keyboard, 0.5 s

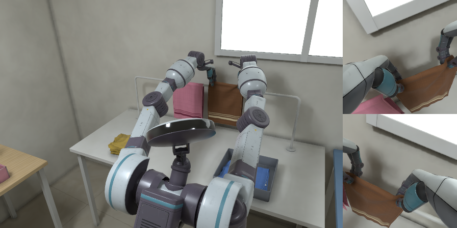R 421 619 1624, -15 97 17, 46 -8 88, 0, tips 22 50 152, 30 69 154, 5 68 156. L 255 622 1709, 22 97 -3, -46 7 -89, 0, tips 22 -51 152, 30 -70 154, 6 -70 155. Base. Camera 1816, -2 44 90, 100 4 0

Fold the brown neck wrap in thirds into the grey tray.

R> r2 thumb -1 -3 0 index 0 1 0 L> d1 r2 thumb 1 -2 0 index 0 2 -1 middle 0 2 -1
